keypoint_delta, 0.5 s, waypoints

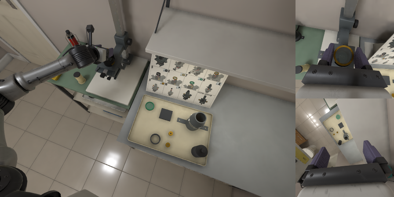R 144 107 308, -12 99 12, 61 -2 79, 94. L -214 537 504, 27 59 76, 94 0 -34, 55. Base. Head 24 66. Camera 817, 0 91 41, 100 0 0

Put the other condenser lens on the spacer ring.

R500500500 L501522499490500504509500497 B500500500
